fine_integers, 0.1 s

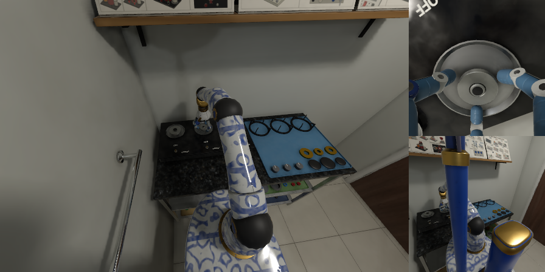R 657 61 103, 1 -1 -100, 86 51 0, 61, tips 0 -39 146, 33 19 146, -33 19 146. Base. Camera 17 141 761, 64 -9 -76, -13 -99 0
65702,6100,10262,15516,27153,-91,6105,0,-3910,14601,3330,1896,14605,-3315,1889,14611,0,0,0

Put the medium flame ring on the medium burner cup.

64985,4394,12631,15517,27156,-94,6968,0,-4510,14601,3930,2196,14605,-3915,2289,14611,-8,15,0
